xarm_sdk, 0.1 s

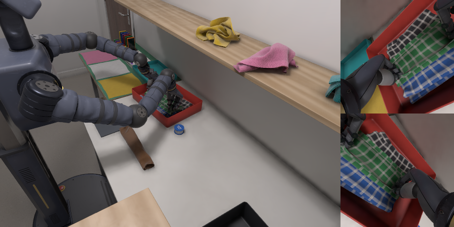R 631 -2 840, -28 -11 -95, 90 33 -30, 0, tips 15 43 125, 23 52 126, 6 52 127, -13 47 122, -28 49 110. L 592 188 841, -29 -4 -96, -95 -12 29, 0, tips 13 -47 123, 23 -51 126, 3 -51 127, -12 -47 121, -28 -49 109. Base. Camera 154 -889 1588, 37 69 -62, 89 -47 1
right.set_servo_cartesian([631.3, -1.7, 840.0, -162.6, 0.2, 110.3])
right.set_gripper_position(0)
right.move_thumb(15.2, 42.7, 125.0)
right.move_index(22.6, 51.7, 126.1)
right.move_middle(5.5, 52.0, 127.1)
right.move_ring(-12.9, 47.3, 121.7)
right.move_little(-28.0, 49.3, 109.6)
left.set_servo_cartesian([592.0, 187.6, 841.2, 163.0, 0.0, -82.6])
left.set_gripper_position(0)
left.move_thumb(13.0, -47.1, 122.8)
left.move_index(22.7, -51.4, 126.0)
left.move_middle(2.9, -51.4, 127.4)
left.move_ring(-12.0, -46.8, 121.3)
left.move_little(-28.1, -49.1, 109.5)
base.move(0.0, 0.0, 0.0)

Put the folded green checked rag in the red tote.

right.set_servo_cartesian([624.1, -3.1, 837.8, -163.7, 0.1, 110.3])
right.move_thumb(19.7, 79.0, 105.9)
right.move_index(18.4, 29.5, 116.0)
right.move_middle(4.7, 39.6, 119.7)
right.move_ring(-12.9, 47.6, 121.7)
right.move_little(-28.0, 50.1, 109.6)
left.set_servo_cartesian([584.7, 186.1, 839.0, 163.7, -0.1, -82.6])
left.move_thumb(19.3, -76.8, 106.2)
left.move_index(18.4, -29.1, 115.5)
left.move_middle(5.1, -37.3, 119.6)
left.move_ring(-12.5, -47.4, 121.3)
left.move_little(-28.0, -49.1, 109.5)
